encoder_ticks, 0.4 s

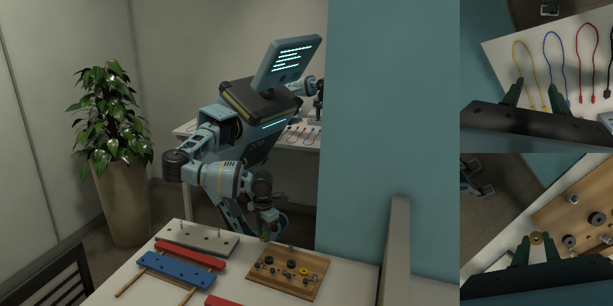R joints 111 75 -88 110 -96 83 -48, 457 -417 803, 0 0 -100, 99 -13 0, 27. L joints 125 145 -75 139 -79 104 -102, 114 522 931, -1 1 -100, -99 13 1, 50. Torso joints 338. Base. Camera 1120 -1198 1547, -67 64 -38, 71 71 -5
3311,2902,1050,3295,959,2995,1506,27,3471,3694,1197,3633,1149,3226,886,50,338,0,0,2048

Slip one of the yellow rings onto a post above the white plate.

3299,3096,1080,3437,985,3003,1452,15,3471,3694,1198,3633,1149,3226,886,50,338,0,0,2048
